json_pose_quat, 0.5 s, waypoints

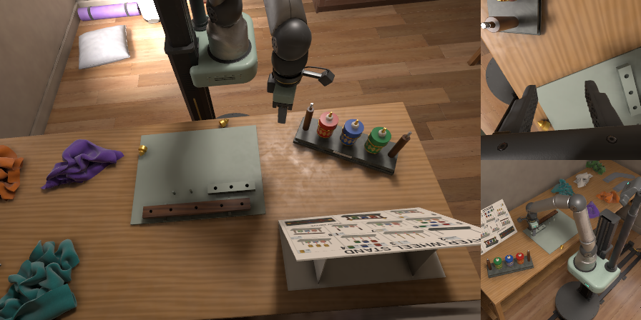R 184 -393 228, 1 0 -100, -30 -95 0, 52. Base. Camera 78 -856 833, -3 47 -88, 100 -6 -6
{"arm": {"position": [0.184, -0.393, 0.228], "rotation": [0.002, 0.988, -0.153, 0.004], "gripper": 0.052}, "base": [0.000, 0.000, 0.000]}

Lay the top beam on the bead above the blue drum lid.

{"arm": {"position": [0.030, -0.499, 0.165], "rotation": [0.000, 0.998, -0.069, 0.003]}}
